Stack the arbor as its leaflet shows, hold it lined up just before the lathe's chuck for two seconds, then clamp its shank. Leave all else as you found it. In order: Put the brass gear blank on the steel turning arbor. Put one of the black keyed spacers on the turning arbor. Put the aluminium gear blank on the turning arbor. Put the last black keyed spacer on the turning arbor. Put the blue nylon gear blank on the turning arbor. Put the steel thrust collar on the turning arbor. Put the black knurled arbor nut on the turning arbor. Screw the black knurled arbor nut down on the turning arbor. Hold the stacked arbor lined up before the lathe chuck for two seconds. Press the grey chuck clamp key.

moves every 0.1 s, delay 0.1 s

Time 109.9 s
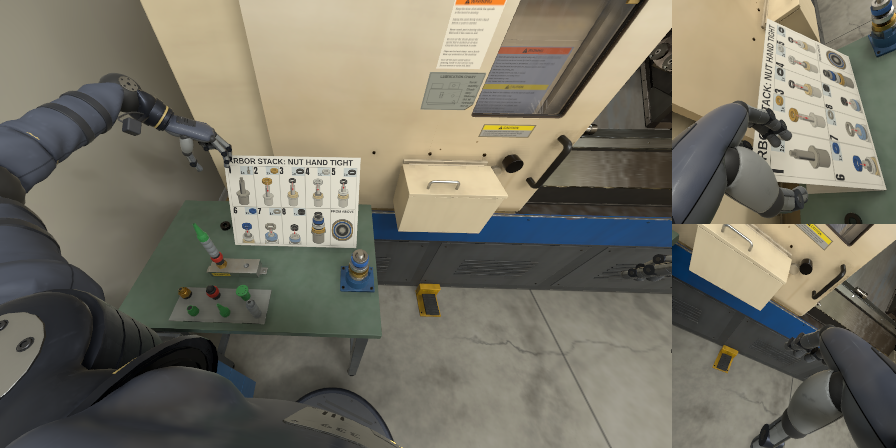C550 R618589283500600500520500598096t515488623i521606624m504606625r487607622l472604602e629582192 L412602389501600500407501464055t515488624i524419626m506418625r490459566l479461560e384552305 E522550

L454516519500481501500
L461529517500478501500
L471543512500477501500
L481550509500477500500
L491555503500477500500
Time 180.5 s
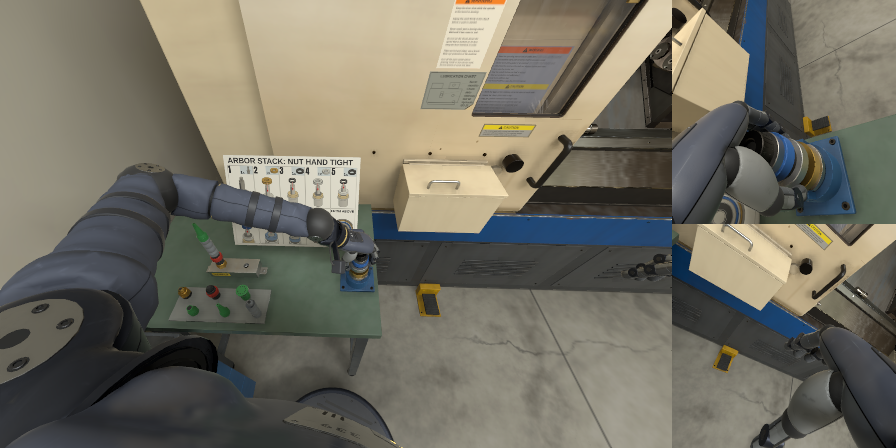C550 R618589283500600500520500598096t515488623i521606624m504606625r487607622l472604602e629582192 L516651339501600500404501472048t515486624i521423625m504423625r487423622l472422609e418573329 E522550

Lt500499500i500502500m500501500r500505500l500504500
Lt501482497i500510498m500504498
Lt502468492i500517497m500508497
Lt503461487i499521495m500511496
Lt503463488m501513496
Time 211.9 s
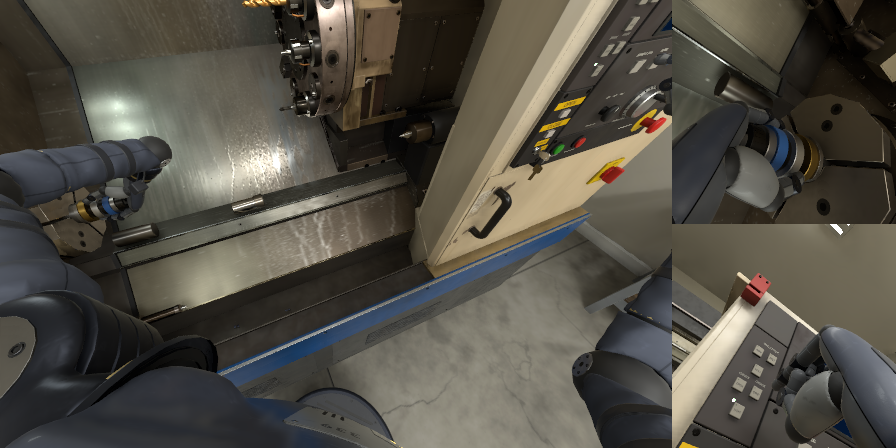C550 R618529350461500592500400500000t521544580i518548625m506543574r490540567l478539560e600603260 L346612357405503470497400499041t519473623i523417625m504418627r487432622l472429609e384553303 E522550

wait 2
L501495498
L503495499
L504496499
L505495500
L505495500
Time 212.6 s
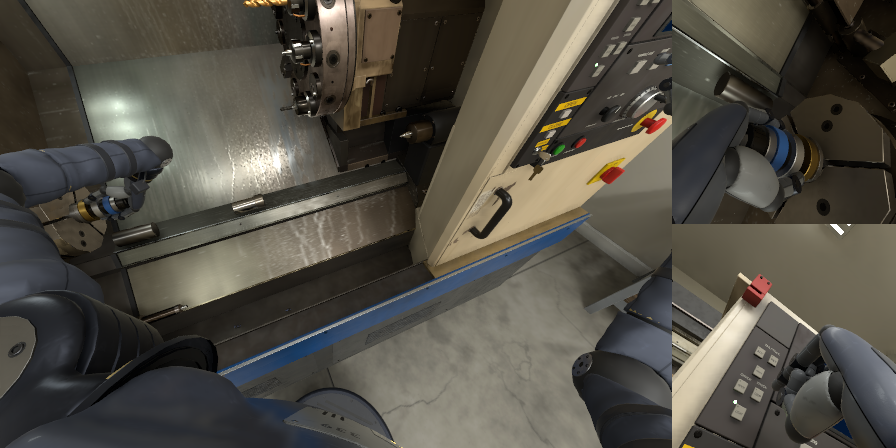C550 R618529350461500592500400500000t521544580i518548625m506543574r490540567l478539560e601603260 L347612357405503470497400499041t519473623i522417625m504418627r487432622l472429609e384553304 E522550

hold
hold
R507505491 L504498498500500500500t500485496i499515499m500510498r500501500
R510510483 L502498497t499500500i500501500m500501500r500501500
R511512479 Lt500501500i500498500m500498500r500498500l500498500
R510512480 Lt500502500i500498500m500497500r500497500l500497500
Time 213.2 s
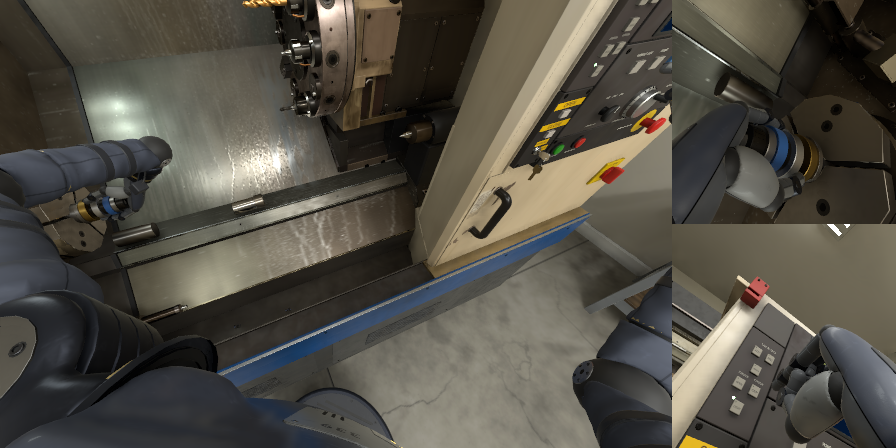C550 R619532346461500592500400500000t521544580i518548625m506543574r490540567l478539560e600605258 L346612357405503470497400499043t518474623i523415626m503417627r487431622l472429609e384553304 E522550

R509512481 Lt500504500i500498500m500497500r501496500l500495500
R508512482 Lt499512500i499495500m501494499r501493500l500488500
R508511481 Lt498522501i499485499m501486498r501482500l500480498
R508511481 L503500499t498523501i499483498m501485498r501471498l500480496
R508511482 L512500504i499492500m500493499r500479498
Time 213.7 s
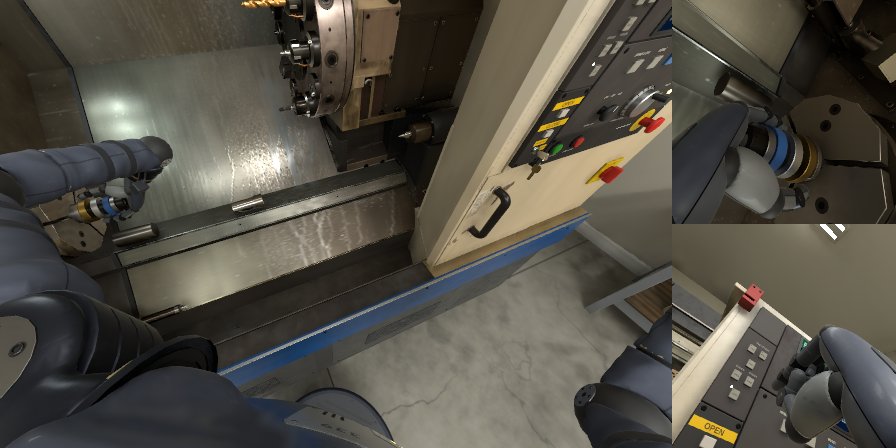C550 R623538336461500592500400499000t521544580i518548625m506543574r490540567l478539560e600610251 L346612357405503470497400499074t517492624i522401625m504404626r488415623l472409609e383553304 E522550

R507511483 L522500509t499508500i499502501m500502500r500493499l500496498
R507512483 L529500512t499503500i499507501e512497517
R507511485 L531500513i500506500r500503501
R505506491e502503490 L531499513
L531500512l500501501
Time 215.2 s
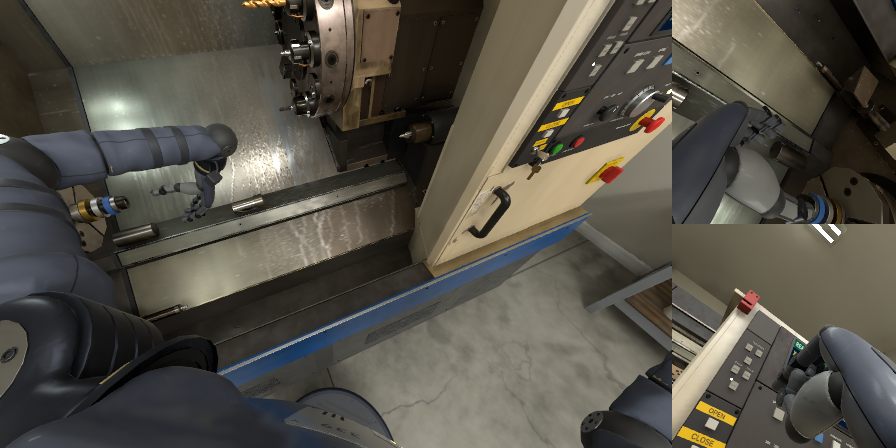C550 R627544327461500592500400499000t521544580i518548625m506543574r490540567l478539560e600614243 L398611356407524472477403492086t515503624i521403625m504403626r488403622l472404606e391550313 E522550

L512499493501499496500
hold
hold
hold
hold
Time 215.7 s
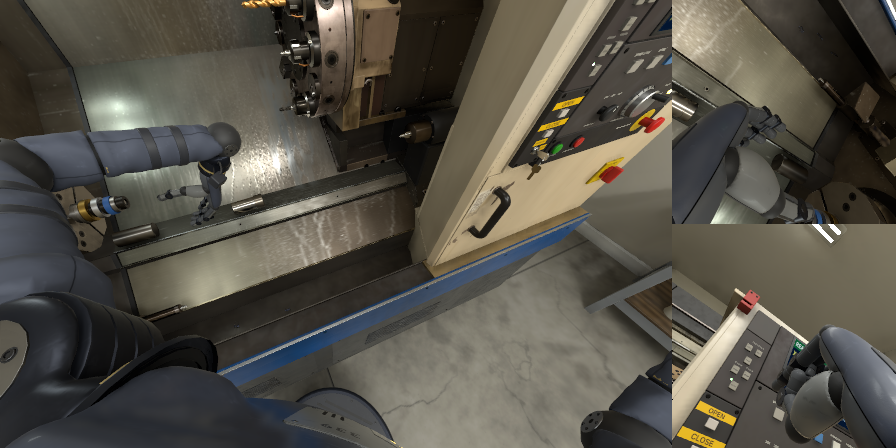C550 R627544327461500592500400499000t521544580i518548625m506543574r490540567l478539560e601614243 L402611354409529472472404491086t515503624i521403625m504403626r488403622l472404606e390550312 E522550

hold
R500500501 L500501500
R499500502 L499502501
L498502501
R499500501 L499501501
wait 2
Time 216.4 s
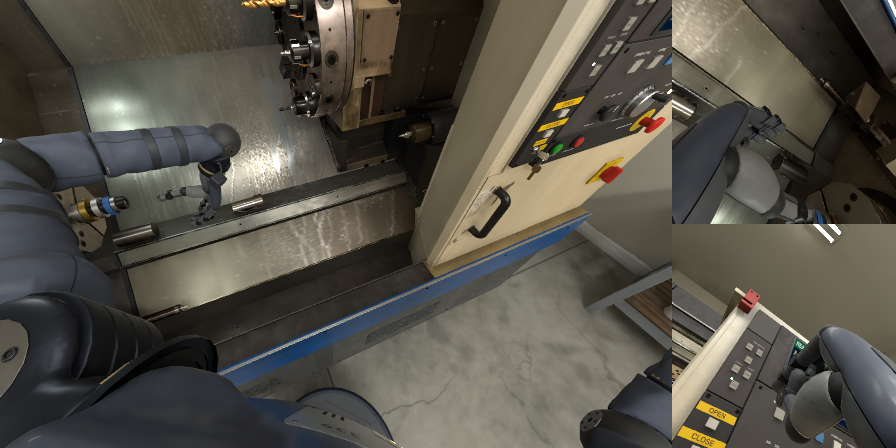C550 R627544327461500592500400500000t521544580i518548625m506543574r490540567l478539560e600614243 L402612354409529472472404491086t515503624i521403625m504403626r488403622l472404606e390550312 E522550

hold
hold
hold
hold
hold
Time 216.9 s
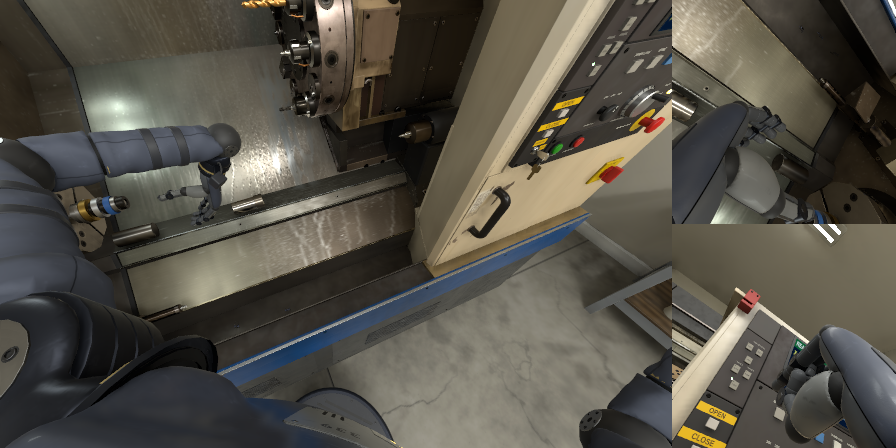C550 R627544328461500592500400499000t521544580i518548625m506543574r490540567l478539560e600614243 L402612354409529472472404491086t515503624i521403625m504403626r488403622l472404606e390551312 E522550

hold
hold
hold
hold
hold
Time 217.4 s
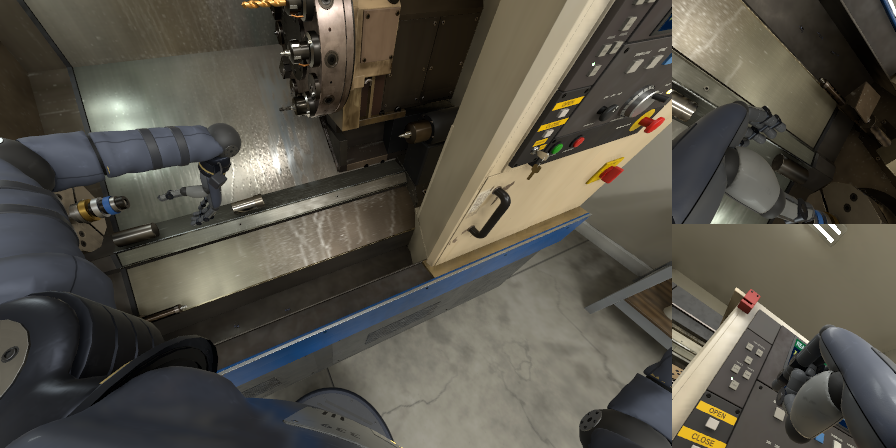C550 R627544328461500592500400500000t521544580i518548625m506543574r490540567l478539560e600614243 L402612354409529472472404491086t515503624i521403625m504403626r488403622l472404606e390551312 E522550

hold
hold
hold
hold
hold
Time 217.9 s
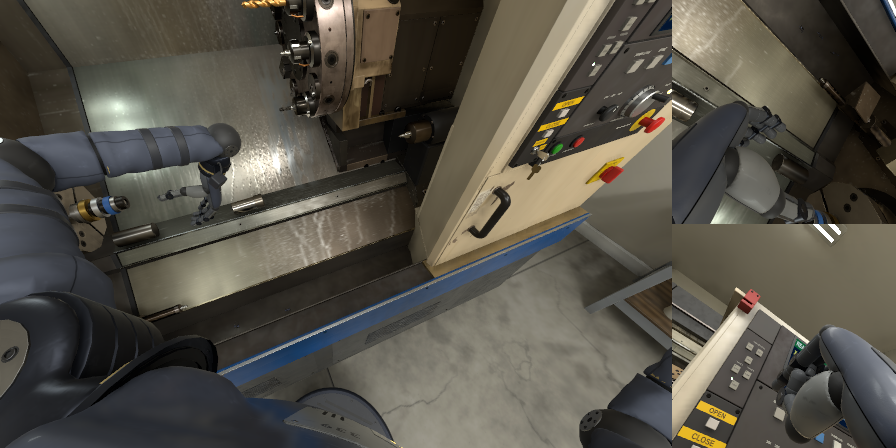C550 R627544328461500592500400500000t521544580i518548625m506543574r490540567l478539560e600614243 L402612354409529472472404491086t515503624i521403625m504403626r488403622l472404606e390551312 E522550

done
